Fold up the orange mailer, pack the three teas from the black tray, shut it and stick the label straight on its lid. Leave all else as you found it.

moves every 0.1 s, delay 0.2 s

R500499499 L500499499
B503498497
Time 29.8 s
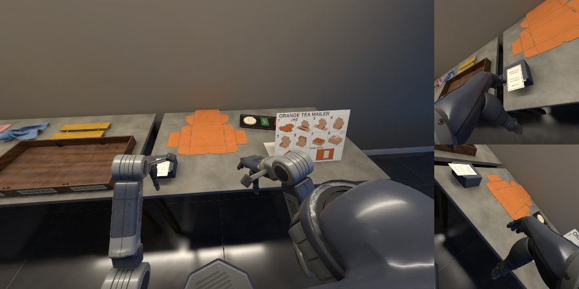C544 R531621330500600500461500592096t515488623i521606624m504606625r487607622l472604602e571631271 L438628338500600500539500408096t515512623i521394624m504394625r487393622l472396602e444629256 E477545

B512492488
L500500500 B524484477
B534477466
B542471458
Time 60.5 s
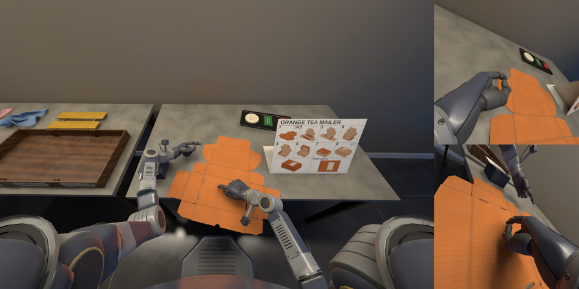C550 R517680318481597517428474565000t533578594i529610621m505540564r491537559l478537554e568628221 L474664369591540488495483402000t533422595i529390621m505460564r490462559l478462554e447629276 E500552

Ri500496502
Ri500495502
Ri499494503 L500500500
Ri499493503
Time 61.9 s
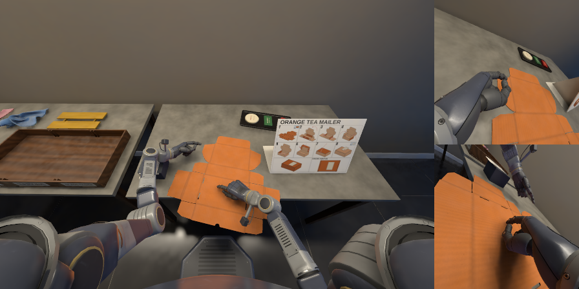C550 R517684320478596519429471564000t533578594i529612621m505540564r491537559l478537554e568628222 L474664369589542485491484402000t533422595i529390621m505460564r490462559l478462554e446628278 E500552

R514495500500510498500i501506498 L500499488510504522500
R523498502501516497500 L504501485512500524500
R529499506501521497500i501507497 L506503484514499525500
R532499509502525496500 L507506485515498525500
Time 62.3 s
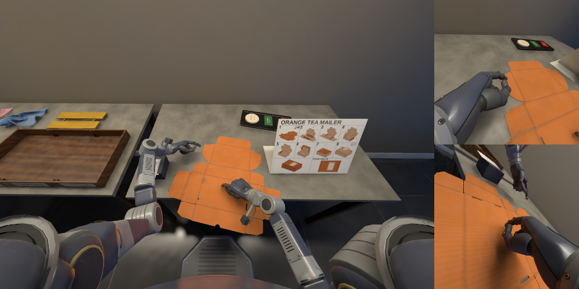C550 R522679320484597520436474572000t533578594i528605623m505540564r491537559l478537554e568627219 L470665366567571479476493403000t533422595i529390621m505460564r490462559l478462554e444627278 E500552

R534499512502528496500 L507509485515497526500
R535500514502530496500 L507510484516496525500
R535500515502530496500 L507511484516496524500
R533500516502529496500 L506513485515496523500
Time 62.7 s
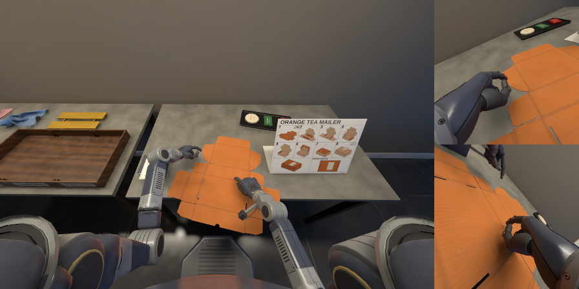C550 R536679325498597526467475591000t533578594i529610621m505540564r491537559l478537554e562625213 L472669360534594499480507402000t533422595i529390621m505460564r490462559l478462554e448633261 E500552

R531500517501527496500 L505513488514497520500
R527501516501524496500 L505514490512497517500
R522501513502519497500 L504514492509498513500
R515500509501513498500 L503513494507499509500
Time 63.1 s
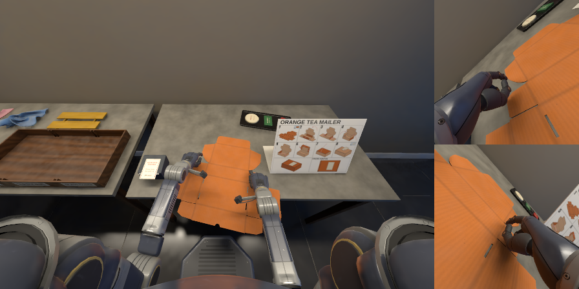C550 R551679332514596525505474596000t533578594i529610621m505540564r491537559l478537554e544626216 L473674356502598522480522404000t533422595i529390621m505460564r490462559l478462554e448634246 E500552

R509503505501507499500 L501513496504499505500
R504508501 L500514497
R501512499 L500514499
R500513499 L499512499
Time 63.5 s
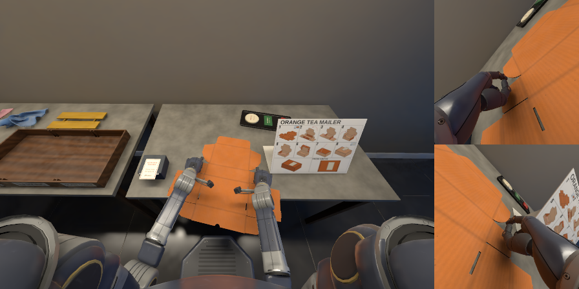C550 R557680336520595524520472594000t533578594i529610621m505540564r491537559l478537554e538628221 L474680354491595530479528406000t533422595i529390621m505460564r490462559l478462554e447634240 E500552

R495510498 L504508496
R486505496 L511505490
R480503500499498500500 L509503489500498501500
R483502509499494500500 L497502492499495501500i501505502
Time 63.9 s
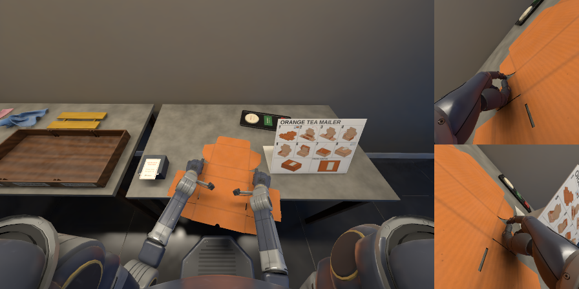C550 R555684336521595524520471594000t533578594i528613620m505540564r491537559l478537554e538628222 L475684353491595531480528406000t533422595i528387620m505460564r490462559l478462554e447634241 E500552

R485502517499491500500i502496502 L487502495499492500500
R485502521498490500500i502496502 L482502495499490500500i500506502
R486502519498491500500i502495502 L484502495499490501500i499507502
R488503514499493500500i503494502 L487502496498492501500i499507503
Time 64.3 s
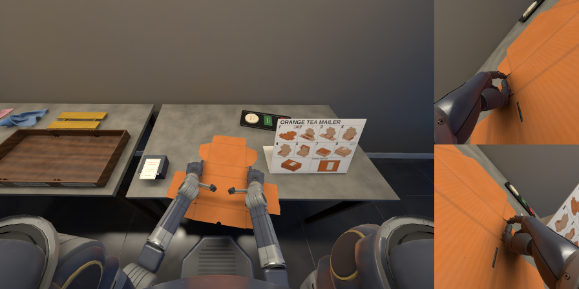C550 R548684341519595526512471595000t533578594i527613620m505540564r491537559l478537554e540629225 L474684351489595530488529405000t533422595i530387620m505460564r490462559l478462554e446633239 E500552

R491503509499494500500 L489502497498494500500
R492503506498495500500i503495502 L490503497499495501500i498507503
R493503505498497500500i503495502 L493503498
R496503502498498500500
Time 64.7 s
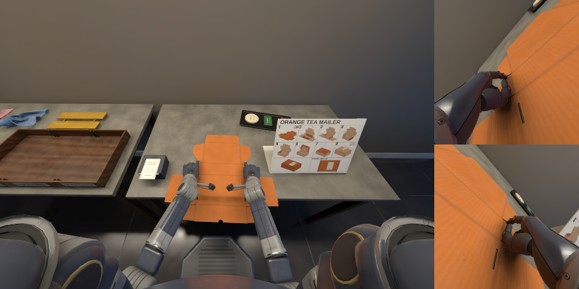C550 R544684347516594529503471596000t533578594i528611621m505540564r491537559l478537554e546632231 L469684349486595529497529404000t533422595i530388621m505460564r490462559l478462554e446633237 E500552

L497503499498499500500i498507502
Ri503496501
Li498507502
R498500498 L497499499
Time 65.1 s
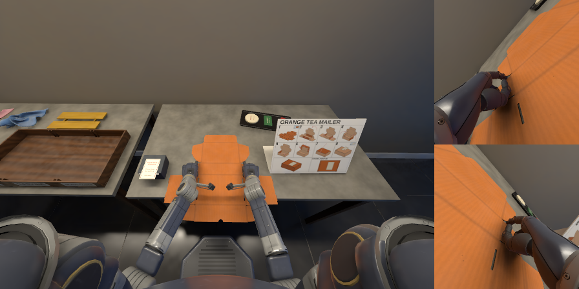C550 R543684348516594529501471596000t533578594i528609622m505540564r491537559l478537554e547632232 L468684349485594529498529404000t533422595i529390621m505460564r490462559l478462554e446633237 E500552

R498493498 L496492499
R499487499i502497501 L495486500i499506502
R500484499 L495481501i500501501
R501488494499498500500i498503499 L495482503499500499500i501496499
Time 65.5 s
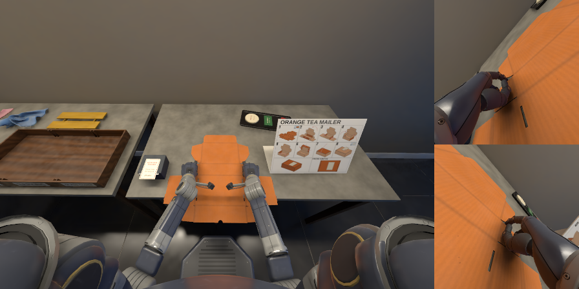C550 R543682348515595528501472596000t533578594i531607622m505540564r491537559l478537554e547632231 L467682349485595528499528404000t533422595i528395623m505460564r490462559l478462554e446633236 E500552

R500494485498494500500 L494486506498500497500i501494498
R497498473498489501500i498503499 L491489511497500494500
R496498461497484502500 L489489515495500490500
R495498450495479502500 L488489518493500487500
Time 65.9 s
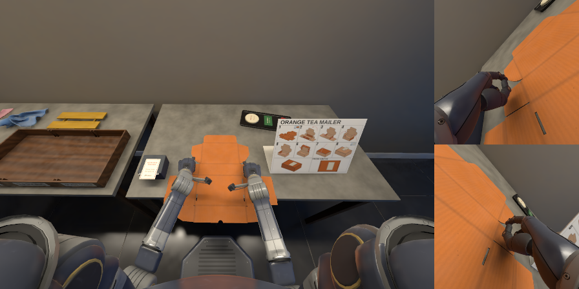C550 R543678344514595527495474596000t533578594i529609622m505540564r491537559l478537554e546631229 L465675351488596526499526403000t533422595i528392622m505460564r490462559l478462554e447633237 E500552

R494498443494475502500 L487488521492501484500
R493498439494473502500 L486489523491501481500
R491497438494472503500e529477464 L486490526490500479500
R489498439494472503500e529477469 L487491527489500478500
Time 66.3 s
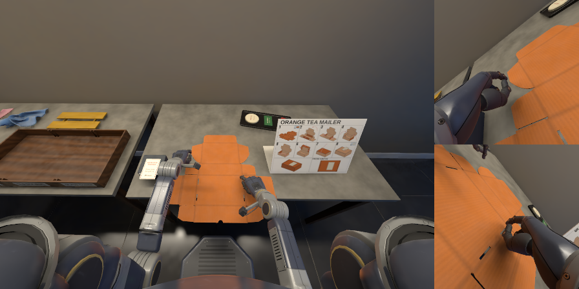C550 R540677321503597522465480592000t533578594i529609621m505540564r491537559l478537554e549625212 L460671360509599515503515401000t533422595i529390621m505460564r490462559l478462554e449634247 E500552

R488499443495474502500 L487491526489500477500
R488499451495479502500 L489492524490500477500
R488500461496485502500 L492494522490499478500
R490503472497490501500 L495497520490498478500
